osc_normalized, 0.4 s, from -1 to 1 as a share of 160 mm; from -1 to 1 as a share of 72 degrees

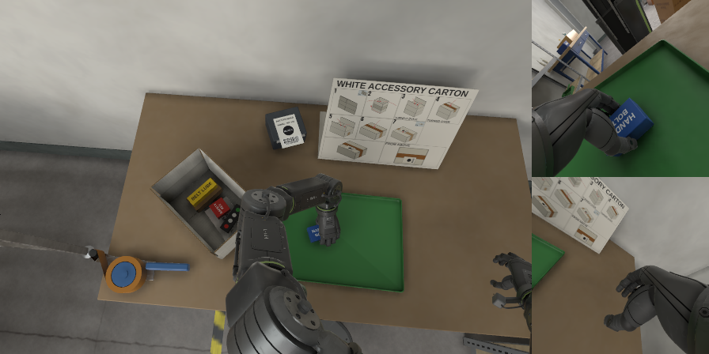R 523 -138 229, 4 1 -100, 94 34 4, 41, tips 13 12 105, 18 67 105, 3 66 105, -10 66 103, -23 68 92. L 350 244 20, 0 0 -100, 59 81 0, 42, tips 14 -12 104, 18 -66 105, 4 -66 106, -10 -65 102, -23 -69 92. Base. Camera 109 259 1066, 23 22 -95, 68 -73 0

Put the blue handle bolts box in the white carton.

[0.000, 0.000, 0.000, 0.000, 0.000, 0.000, -0.03, 0.000, 0.000, 0.000, 0.000, 0.000, 0.000, 0.000, 0.000, 0.000, 0.000, 0.000, 0.000, 0.000, 0.000, 0.000, 0.003, -0.004, 0.064, 0.000, 0.000, 0.000, 0.30, -0.016, 0.146, 0.063, 0.003, -0.078, 0.022, -0.003, -0.043, 0.015, -0.004, -0.026, 0.005, 0.000, 0.000, 0.000, 0.000, 0.000, 0.000]
